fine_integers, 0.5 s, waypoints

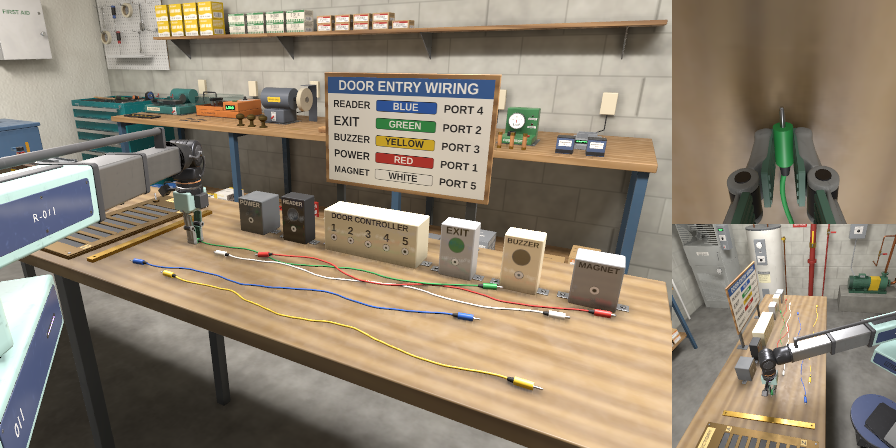R 394 684 875, 0 0 -100, 73 68 0, 11. Base. Camera 323 -562 1345, 34 88 -35, 93 -36 -1
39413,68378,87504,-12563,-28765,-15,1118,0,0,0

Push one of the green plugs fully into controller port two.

41848,66360,93504,-15995,-27016,-43,0,-6,14,-7
